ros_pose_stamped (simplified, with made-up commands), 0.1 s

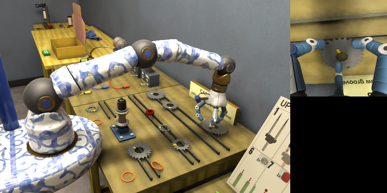R 665 -81 43, -13 -1 -99, 57 82 -8, 58, tips 0 -37 139, 32 19 138, -32 19 138. Base. Camera 33 -703 603, 41 79 -46, 89 -46 2
pose: {position: {x: 0.6654, y: -0.0809, z: 0.0435}, orientation: {x: -0.299, y: -0.952, z: 0.022, w: 0.061}}
gripper: {position: 0.0584}
thumb: {thumb_x: 0.0000, thumb_y: -0.0373, thumb_z: 0.1391}
index: {index_x: 0.0320, index_y: 0.0189, index_z: 0.1384}
middle: {middle_x: -0.0320, middle_y: 0.0188, middle_z: 0.1384}
base: {forward: 0.0000, left: 0.0000, turn_left: 0.000}

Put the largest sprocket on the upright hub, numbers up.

pose: {position: {x: 0.6666, y: -0.0727, z: 0.0432}, orientation: {x: -0.282, y: -0.957, z: 0.019, w: 0.062}}
gripper: {position: 0.0588}
thumb: {thumb_x: 0.0000, thumb_y: -0.0375, thumb_z: 0.1391}
index: {index_x: 0.0322, index_y: 0.0191, index_z: 0.1385}
middle: {middle_x: -0.0322, middle_y: 0.0191, middle_z: 0.1385}
base: {forward: -0.0001, left: -0.0001, turn_left: 0.000}
